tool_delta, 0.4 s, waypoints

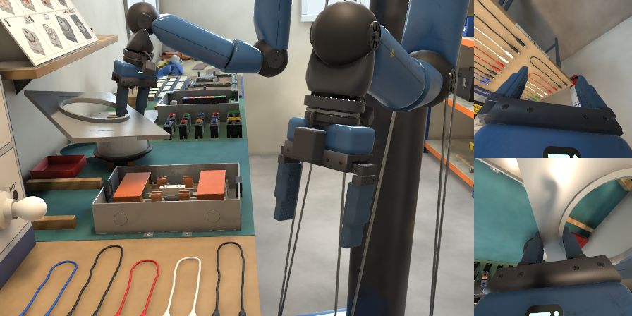R -269 281 1103, -24 97 0, -75 -19 -63, 40. L 87 273 505, -15 97 -19, 65 -5 -76, 94. Base. Camera 475, -1 35 94, 100 3 0

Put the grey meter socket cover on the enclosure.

R501466490502503467490 L500500500 B500500500
